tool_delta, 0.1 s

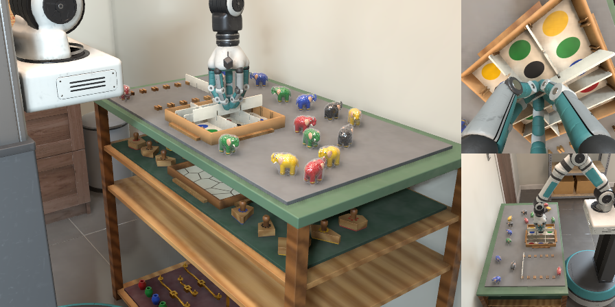R -4 448 1434, 3 100 -9, -59 9 80, 10, tips 0 -9 145, 9 -2 150, 8 13 146, -8 12 146, -11 -3 147. Base. Camera 522, 0 38 92, 100 0 0

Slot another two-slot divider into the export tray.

R500501504500500500490t500502498i494505496m499495498r502496498l505503497
